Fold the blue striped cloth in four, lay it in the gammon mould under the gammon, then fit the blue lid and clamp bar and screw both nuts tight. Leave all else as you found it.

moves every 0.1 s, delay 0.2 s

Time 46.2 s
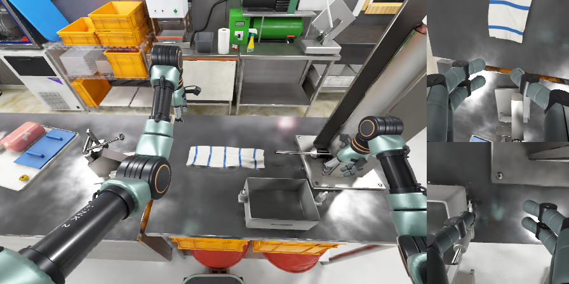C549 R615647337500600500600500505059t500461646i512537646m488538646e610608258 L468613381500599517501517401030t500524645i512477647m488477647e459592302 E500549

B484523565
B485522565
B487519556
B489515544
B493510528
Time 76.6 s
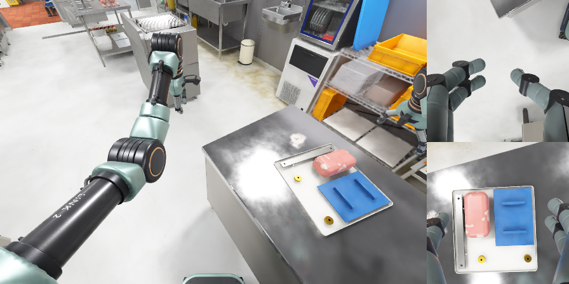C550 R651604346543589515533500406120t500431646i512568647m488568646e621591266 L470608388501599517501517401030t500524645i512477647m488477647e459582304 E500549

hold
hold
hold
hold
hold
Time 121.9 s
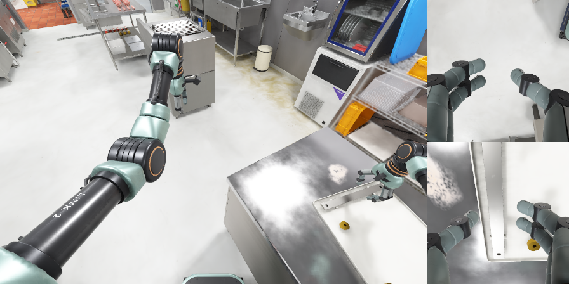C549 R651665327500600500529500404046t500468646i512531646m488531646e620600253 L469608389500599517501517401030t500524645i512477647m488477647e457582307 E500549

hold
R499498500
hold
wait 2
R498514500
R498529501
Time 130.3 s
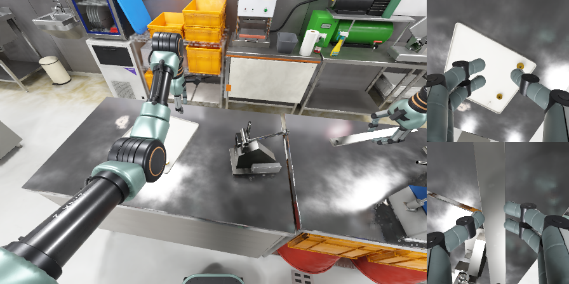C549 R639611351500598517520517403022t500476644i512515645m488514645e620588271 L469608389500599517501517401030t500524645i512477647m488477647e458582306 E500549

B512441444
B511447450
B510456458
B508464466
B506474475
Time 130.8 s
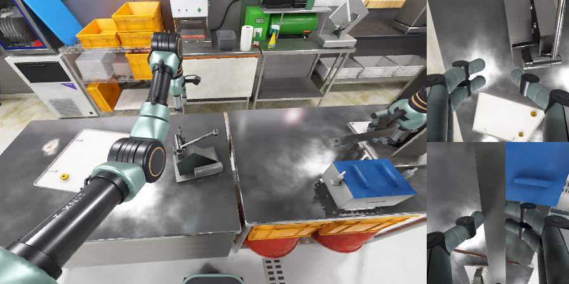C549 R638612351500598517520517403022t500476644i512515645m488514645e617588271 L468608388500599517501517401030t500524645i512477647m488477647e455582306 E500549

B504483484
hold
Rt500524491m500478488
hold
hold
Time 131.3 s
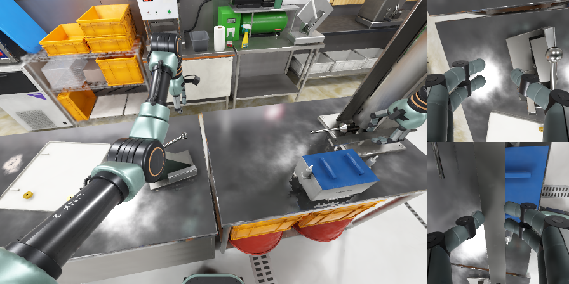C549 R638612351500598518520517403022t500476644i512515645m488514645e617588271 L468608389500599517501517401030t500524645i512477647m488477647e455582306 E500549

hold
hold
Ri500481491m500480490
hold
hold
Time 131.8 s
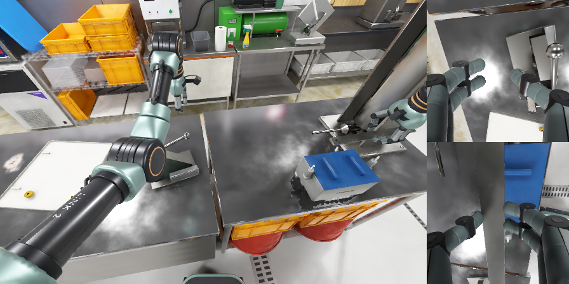C549 R639612352500598517520517403022t500475645i512514645m488513645e619588272 L469608389500599517501517401030t500524645i512477647m488477647e457582306 E500549

hold
R492513496497501500500
R487531495494502500500
R484539496492502500500
R484539496492502500500
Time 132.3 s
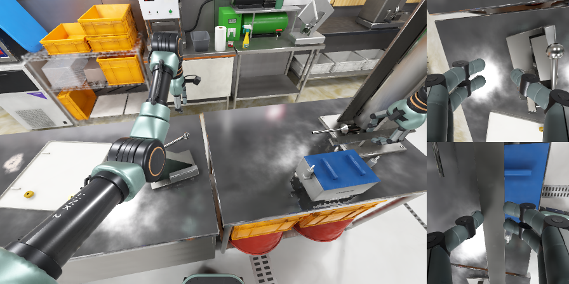C549 R638614351500599516519516403022t500475645i512514645m488513645e618589272 L469608389500599517501517401030t500524645i512477647m488477647e457582306 E500549

R483537496493501500500
R484535495493501500500
R490518496496501499500
R495505496
hold
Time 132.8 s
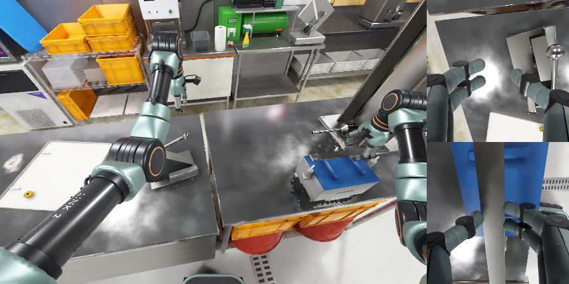C549 R630636349500600502516502401022t500475645i512514645m488513645e609599274 L469608389500599517501517401030t500524645i512477647m488477647e457582306 E500549

hold
hold
hold
R499496499
R500495499
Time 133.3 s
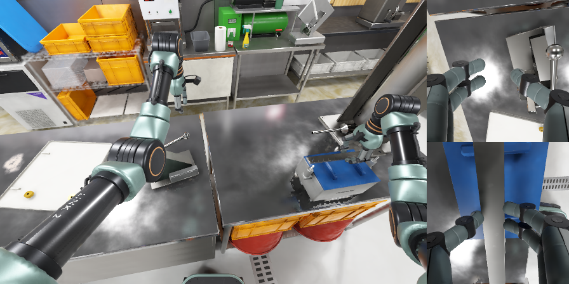C549 R629638349501600500516500401022t500475645i512514645m488513645e608600274 L469608389500599517501517401030t500524645i512477647m488477647e457582306 E500549

hold
R499496498
hold
hold
R505501495
R510504493500499500500
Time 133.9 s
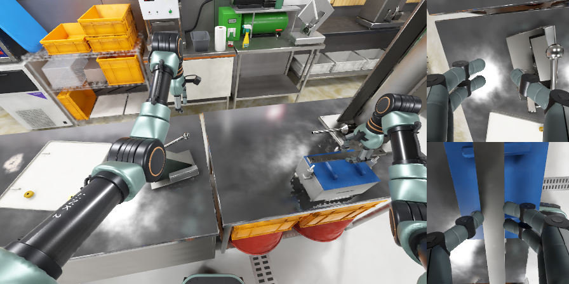C549 R630638349501600500516500401022t500475645i512514645m488513645e608600274 L469608389500599517501517401030t500524645i512477647m488477647e457582306 E500549

R509505493
R503504496
R499503498
R498503499
R498503499
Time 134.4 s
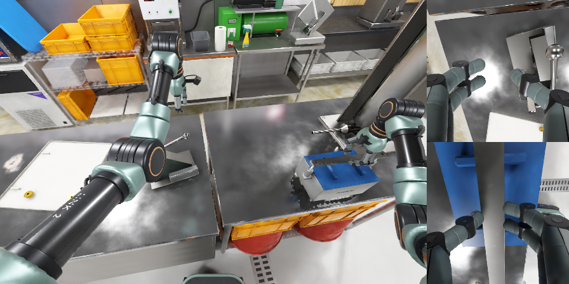C549 R633642347500600500517500401022t500475645i512514645m488513645e610600272 L469608389500599517501517401030t500524645i512477647m488477647e457582306 E500549

R498503498
hold
R499498498
hold
hold
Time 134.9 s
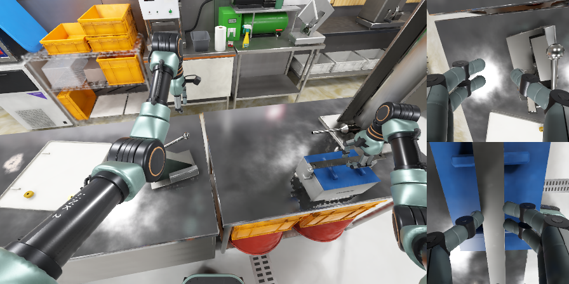C549 R633644347500600500517500401022t500475645i512514645m488513645e609600272 L469608389500599517501517401030t500524645i512477647m488477647e457582306 E500549

R498496499
R497496500
R497496499
R497496498
R497496496
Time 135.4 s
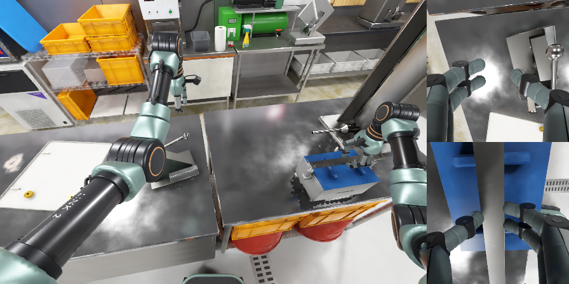C549 R633644348500600500517500401022t500475645i512514645m488513645e609600273 L469608389500599517501517401030t500524645i512477647m488477647e457582306 E500549

hold
R498496496
R499496496
R500496498
Rt500526489i500482491m500480491
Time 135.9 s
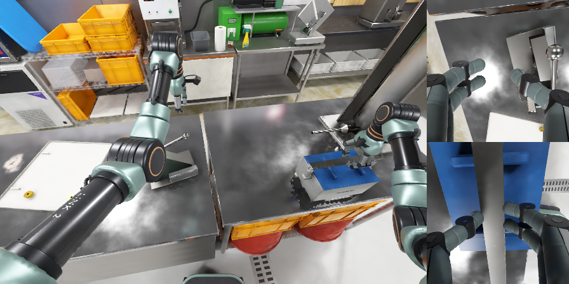C549 R633644347501600500517500401022t500474645i512513645m488513645e609601272 L469608389500599517501517401030t500524645i512477647m488477647e457582306 E500549

R500496500
R499497500
R498497501
R497497500
R497496498
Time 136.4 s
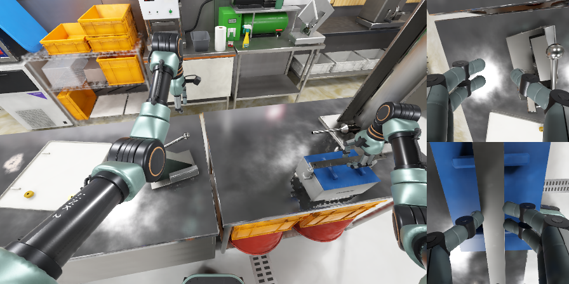C549 R633644348500600500517500401022t500475645i512514645m488513645e609600272 L469608389500599517501517401030t500524645i512477647m488477647e457582306 E500549

R498496496
R499498496
R499500497
hold
R498498499
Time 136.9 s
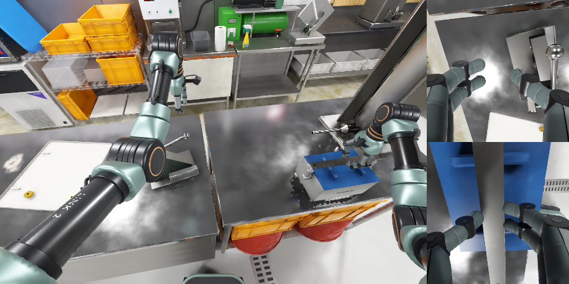C549 R633645347500600500517500401022t500475645i512514645m488513645e609600272 L469608389500599517501517401030t500524645i512477647m488477647e457582306 E500549

hold
hold
R498501498
R498506498
R498509498
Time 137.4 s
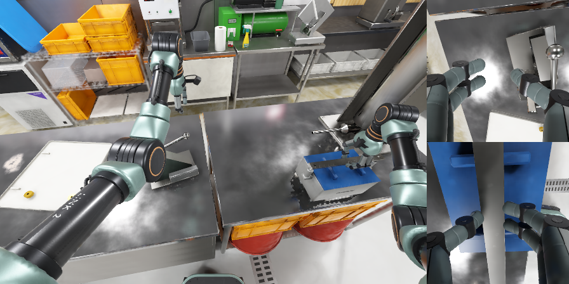C549 R633646348500600500517500401022t500475645i512514645m488513645e609601272 L469608389500599517501517401030t500524645i512477647m488477647e457582306 E500549

R498511498t500520493i500486494m500485494
R498507498t500507498i500495498m500495498
Rt500499500i500501500m500501500
Rt500498500i500502500m500502500
Rt500497500i500503500m500503500
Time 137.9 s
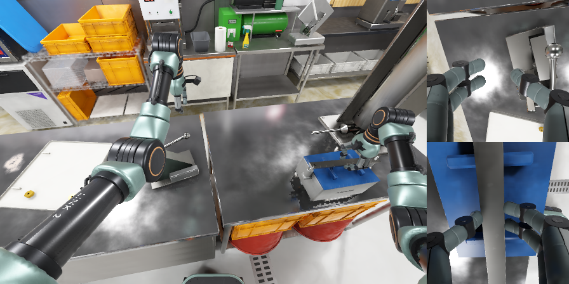C549 R634648348501600501517501401023t500474645i512514645m488514645e609601273 L469608389500599517501517402030t500524645i512477647m488477647e458582307 E500549

Rt500496500i500504500m500504500
Ri500510501m500510501
Rt500500501i500510501m500510501
Rm500508501
Ri500504501
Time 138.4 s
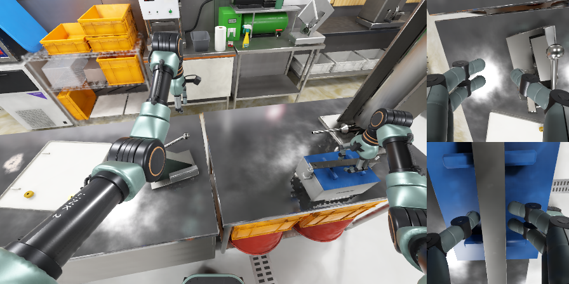C549 R633650348500600500517500401037t500469645i512524646m488523646e608602272 L469608389500599517501517401030t500524645i512477647m488477647e457582306 E500549

Rt500501500
hold
hold
R499497499504500503500t500499500i500501500m500502501
R500496500507500507500
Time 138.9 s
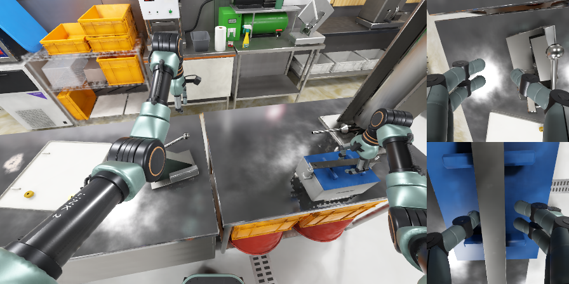C549 R633650348500600500517500401040t500471646i512528647m488527646e608602272 L469608389500599517501517401030t500524645i512477647m488477647e457582306 E500549

R501497501508501509500
R502497501508501509500t500505500i500495500m500496500
Rm500494500
Rt500505500i500495500
R498498500t500505500i500495500m500494500
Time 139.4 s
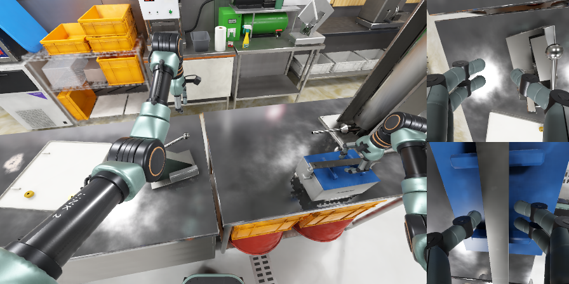C549 R634649349488599512515513402037t500472646i512526647m488527647e613600268 L469608389500599517501517401030t500524645i512477647m488477647e457582307 E500549

Rt500505500i500495500m500494500
Rt500505500i500495500m500494500
Rt500505500i500499500m500499500
Rt500506498i500495498m500495498
Rt500517493i500487495m500486495
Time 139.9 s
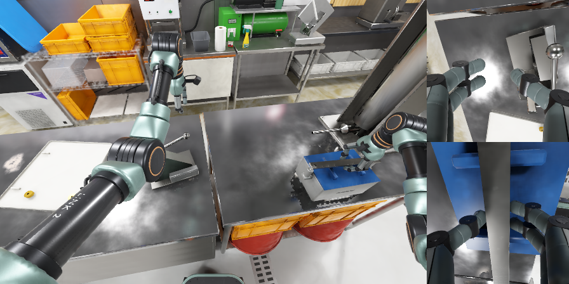C549 R634649349488599512515514402025t500479646i512521647m488521647e614600267 L469608389500599517501517401030t500524645i512477647m488477647e457582307 E500549

Rt500526487i500479492m500478491
Rt500528485i500477491m500476490
Rt500523488i500481493m500480492
Rt500517492
Rt500518491i500487495
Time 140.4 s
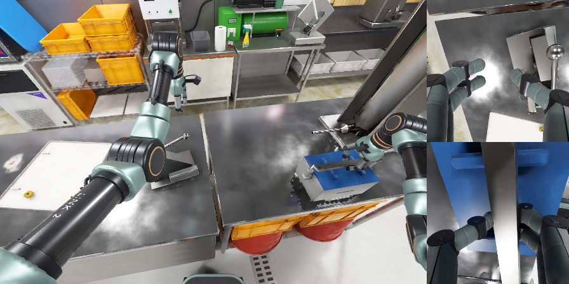C549 R633650349488598512515514402001t500491641i512509643m488510643e613600267 L469608389500599517501517401030t500524645i512477647m488477647e457582306 E500549

R499495498t500519490i500487495
R499488498t500520489m500486495
R499481498
R498477498497501498500
R496476497494501495500t500521489i500485494m500486495
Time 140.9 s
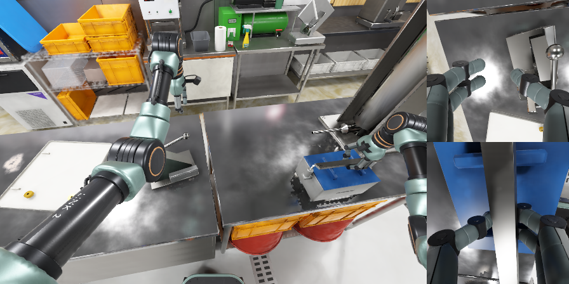C549 R634647349488598513515515402001t500491642i512509643m488508643e614600266 L469608389500599517501517401030t500524645i512477647m488477647e457582306 E500549

R495476498492500491500
R494472499491500489500t500520488i500484493m500485493
R495474498493501492500
R496479496
R498479495
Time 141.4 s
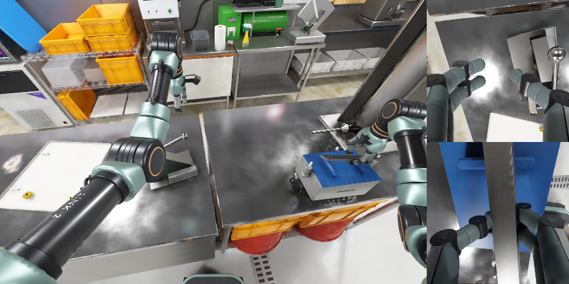C550 R632641348498600501515501401000t500491643i512509645m488505643e609599271 L468608388500599517501517401030t500524645i512477647m488477647e456582304 E500549

R499477495
hold
hold
R496486498498499498500
hold
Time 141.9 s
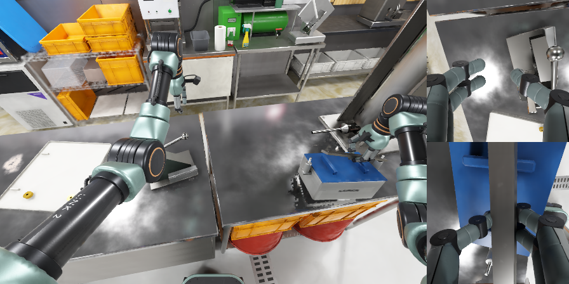C550 R632638348499600501514501401000t500491643i512508645m488503642e609598272 L468608388500599517501517401030t500524645i512477647m488477647e455582305 E500549

R496488496499501499500
R497490494500502499500
R498491492499502498500
R499491492499503498500
R499492493499503499500
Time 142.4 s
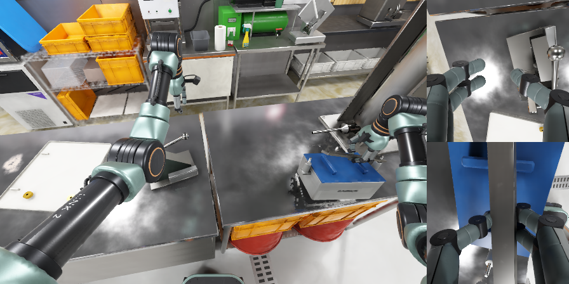C550 R632639347499600501514501401000t500491643i512508645m488503642e610598271 L468608388500599517501517401030t500524645i512477647m488477647e456582305 E500549

R499493493499503499500
R499494493498503499500
R500495493498503499500
R500496494499503499500
R500501494499503499500
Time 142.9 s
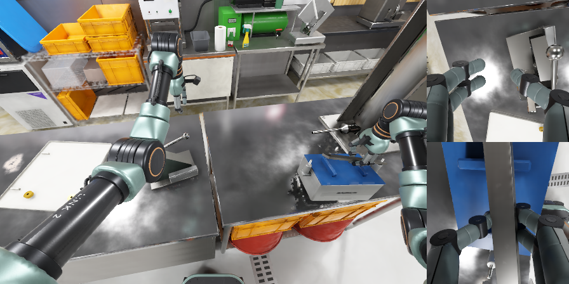C549 R633641345499600501509501400000t500491643i512508644m488505642e612599269 L469608389500599517501517401030t500524645i512477647m488477647e456582306 E500549

R500502495498503499500
R500503495
R500503497
R499504497498501499500
R498500498
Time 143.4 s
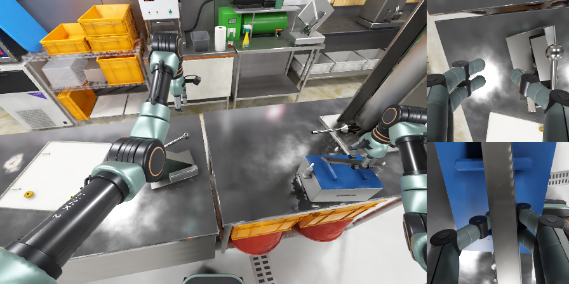C549 R634644344499600501505501400000t500492642i512508644m488505643e612600268 L469608389500599517501517401030t500524645i512477647m488477647e457582306 E500549

hold
hold
hold
R498499498500501497500
R497501499501502495500
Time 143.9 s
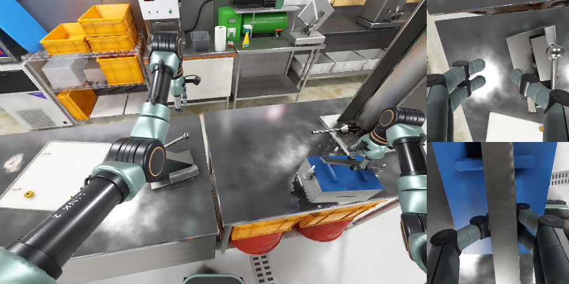C549 R634646344500600500505500400000t500493642i512507643m488504642e612601268 L469608389500599517501517401030t500524645i512477647m488477647e457582306 E500549

R497502500501502494500
R497503500501502494500
R497504500501502494500
R497504500501502494500
R497503501501502494500
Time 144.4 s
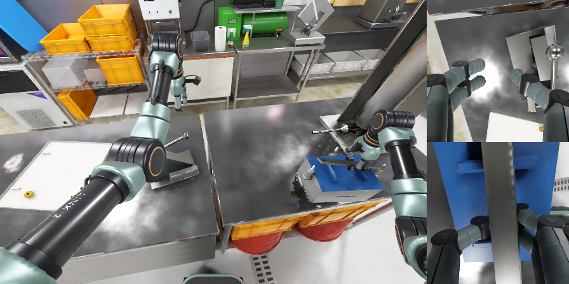C549 R634648345509600502502502400000t500495641i512506643m488502641e610603267 L469608389500599517501517401030t500524645i512477647m488477647e457582306 E500549

R497503501501502494500
hold
R498498499
R498500498
hold
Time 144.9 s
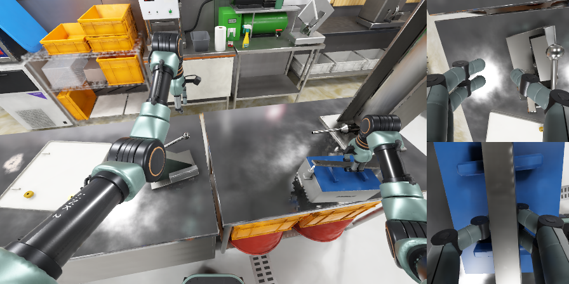C549 R634651346518598504499504400000t500495641i512506643m488502641e607607267 L469608389500599517501517401030t500524645i512477647m488477647e457582306 E500549

R499499498500500500500
hold
Rt500518490i500488495
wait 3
R499497498t500518489i500487494m500488495
hold
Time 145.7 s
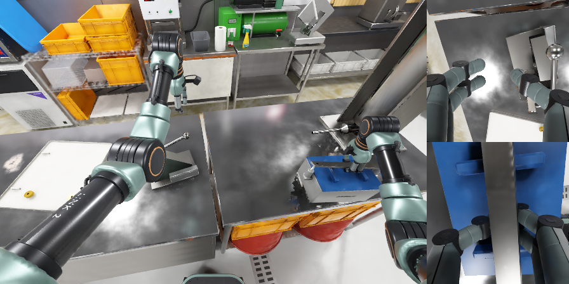C549 R634652346517598504499504400000t500496641i512505643m488502642e607607266 L469608389500599517501517401030t500524645i512477647m488477647e457582306 E500549

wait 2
R499497499500500499500t500514492i500491497m500491496
R499498499t500510495i500494499m500494498
R499499500500501498500t500507497i500496500m500496499
R499499500t500506498i500497500m500498500
Rt500505498i500497499
Rt500504498i500497499m500498499
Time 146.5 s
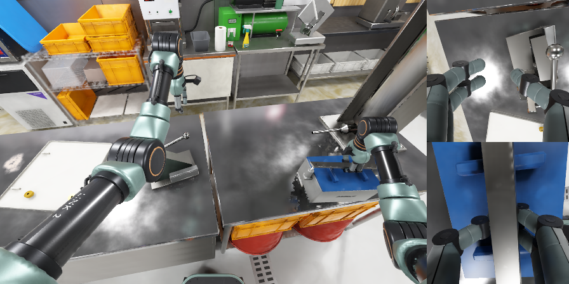C549 R634653347520598504498505400000t500495642i512507645m488503643e606608267 L469608389500599517501517401030t500524645i512477647m488477647e457582306 E500549

Rt500505498i500496499m500497499
Rt500504498
Rt500504499i500497500m500498500
R499498498500500499500i500497499
Rt500504499
R499499498499500499500i500496498m500496498
R499498498499500498500
R499498498i500496499m500496499
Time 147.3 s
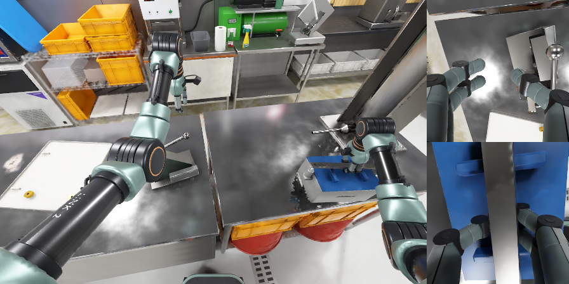C549 R634653347521598504498504400000t500494643i512508645m488505644e606608267 L469608389500599517501517401030t500524645i512477647m488477647e457582306 E500549

R499498498500499499500i500497499m500497499
R499499498500500499500
R499498499500501499500
R499498499500501499500
R499498499500500499500
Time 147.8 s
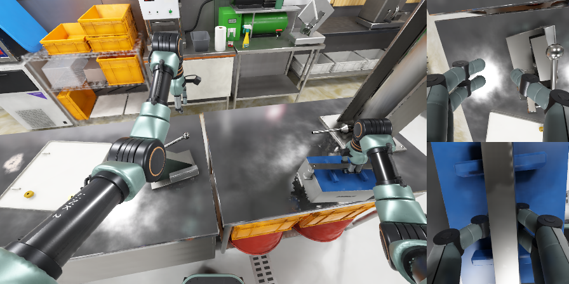C549 R634654347523597504498504400000t500494643i512508645m488504644e605609266 L469608389500599517501517401030t500524645i512477647m488477647e457582306 E500549

R499499499500499499500
R499499499500500499500
R499499499500500499500
R499498499
hold
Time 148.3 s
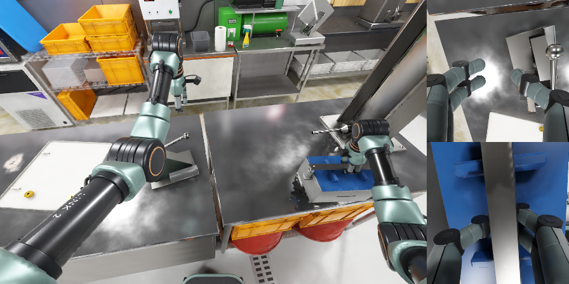C549 R634655347525597505499505400000t500494643i512508645m488504644e605609266 L469608389500599517501517401030t500524645i512477647m488477647e457582307 E500549

hold
R499499499t500502499i500498500m500498499
Rt500499500i500499500m500499500
R499499499t500498500i500501500m500501500
Rt500497500i500503499m500503500
Rt500496500i500504500m500504500
Rt500491500i500508500m500509500
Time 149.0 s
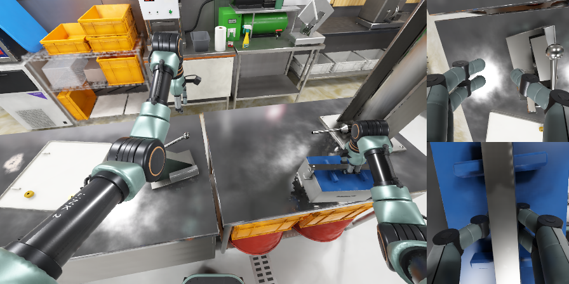C549 R634655347525597504499505400000t500492644i512509646m488506645e604610266 L469608389500599517501517401030t500524645i512477647m488477647e457582307 E500549

Rt500480501i500518500m500520501
Rt500479501i500524499m500527500
Rt500485501i500522498m500520500
Ri500512499m500512500
Ri500499501m500501501
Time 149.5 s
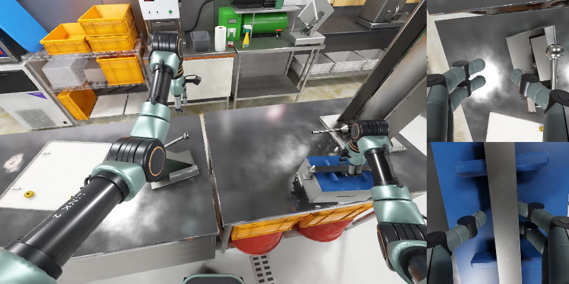C549 R634655347525597505499505400042t500471645i512531646m488529646e604609266 L469608389500599517501517401030t500524645i512477647m488477647e457582306 E500549

Ri500494501m500497501
Ri500494501
Rm500497501
R499500499m500497500
Ri500499500m500497500
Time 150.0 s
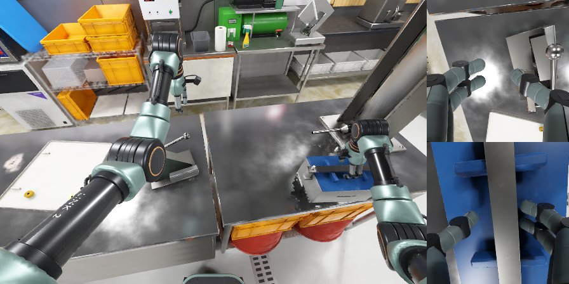C549 R634655347525597504499505400049t500467645i512533646m488533646e605609267 L469608389500599517501517401030t500524645i512477647m488477647e458582307 E500549

hold
Rm500497501
hold
hold
R499501499
hold
hold
Rm500499500
hold
hold
Rm500499500
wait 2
R499500498500500501500m500499500 L489498494506498500500t500507500i500493500m500493500
R499498497499500501500 L479496488512497500500
R499496496498500501500 L473496484515496500500
R499493496498500501500m500501500 L473496484515496500500
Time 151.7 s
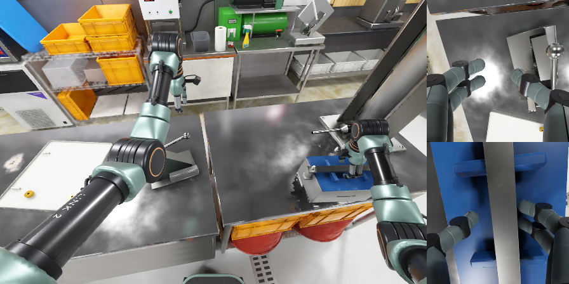C549 R634655347525597504499504400047t500467645i512532646m488531647e605609267 L468607389500598520502520402033t500526645i512476647m488476647e457585305 E500549

R499489497498500501500 L467495481513495499500
R499483498 L454493476510493498500
R499474498501500499500 L445492472508492497500
R498463498504500498500 L442492471508493496500
R498466498504500498500 L449494475504494492500
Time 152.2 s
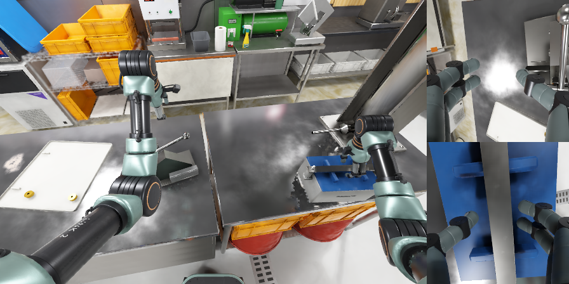C549 R634649345523597500499500400048t500467645i512532646m488532647e606607268 L447604378498589545513545412044t500531645i512470647m488470647e444608292 E500549

R499481498 L461498481496497486500
L470501487491500481500
L473502489489501478500
L473502489489501478500
L463505482493498485500
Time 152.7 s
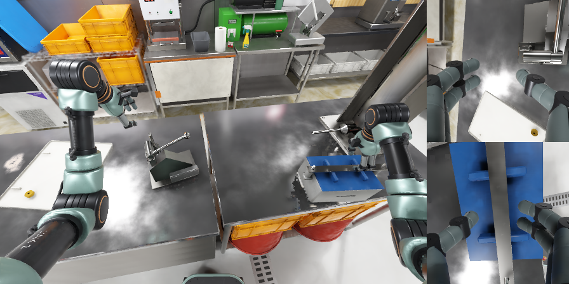C549 R635639346525597504499505400048t500467645i512532646m488532647e609605268 L427603369512589545527541413044t500531645i512470647m488470647e416608288 E500549

L453511475497495493500
L448519472495493500500
R499498497 L448524473492493503500
L451530476490493505500
L455533479489494506500
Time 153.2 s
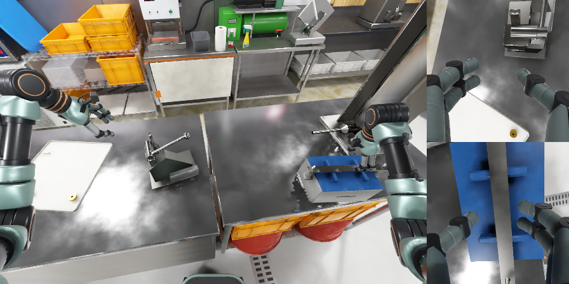C549 R635639345525597504499505400048t500467645i512532646m488532647e610605267 L407608359528590535539522411044t500531645i512470647m488470647e387600272 E500549

L457536480489494506500
L458539479490494506500
L458542478490494507500
L459543478490494507500
L460544480491494508500
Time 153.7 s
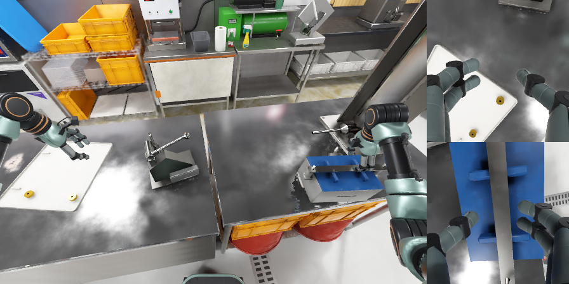C549 R634639345525597504499504400048t500467645i512532646m488532647e609605267 L382627347515597519548510413044t500531645i512470647m488470647e377596260 E500549

L462543481491494508500
L462544481492493506500
L463544481495493504500
L462544480497494502500
L461543479498494501500
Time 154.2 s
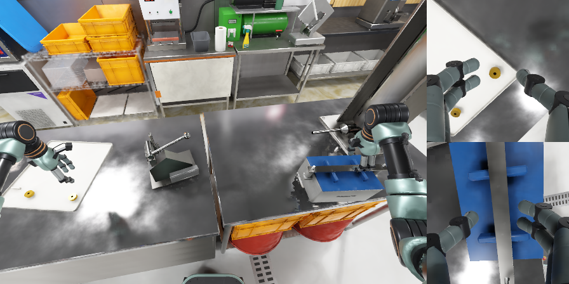C549 R635639346525597504499504400048t500467645i512532646m488532647e610605267 L360651337502600503557501418044t500531645i512470647m488470647e379599258 E500549

L475527486
L491510494
hold
hold
hold
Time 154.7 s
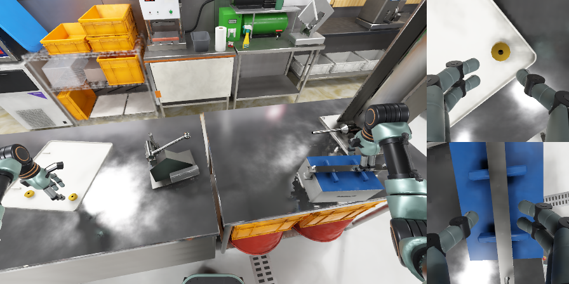C549 R635639346525597504499504400048t500467645i512532646m488532647e610605267 L345669329501600500564499423044t500531645i512470647m488470647e380600259 E500549

hold
R500499499 L500499500
R501499499 L501499500
hold
hold
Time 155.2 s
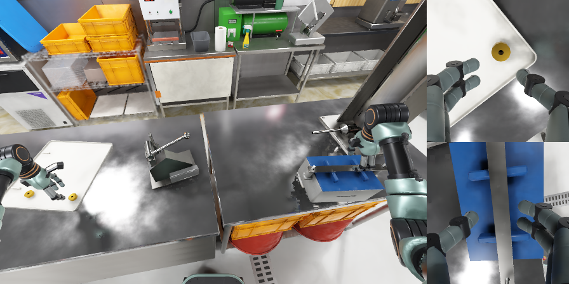C549 R635639346525597504499504400048t500467645i512532646m488532647e610605268 L345669330500600500564500423044t500531645i512470647m488470647e380600259 E500549

hold
hold
R480490511501496501500t500501500i500499500m500499500 L505514500t500499500i500501500m500501500
R460480523502492503500t500505499i500496499m500496499 L509528501t500495499i500504499m500504499
R450475528505490502500t500502500i500499500m500498500 L508530502t500498500i500502500m500502500
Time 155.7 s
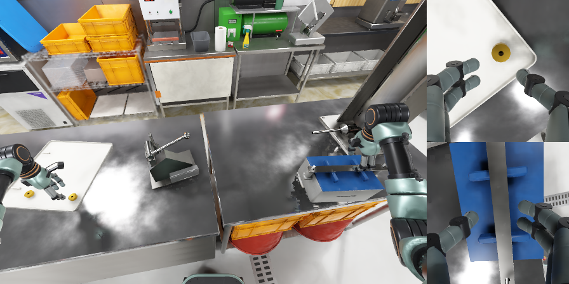C549 R634639346525597504499504400048t500467645i512532646m488532647e610605268 L345669330500600500564500423044t500531645i512470647m488470647e380600259 E500549

R450474528508489501500t500505499i500496499m500495499 L504523501t500494499i500505499m500505499
R451475526510489500500t500499501i500500501m500501501 L502517499t500501500i500500501m500499500
R452475525510489500500t500498501 L501513498t500497500i500503500m500503500
R452475525506489502500 L501507498t500497501i500504501m500504501
R452475527503489503500m500501500 Li500505500
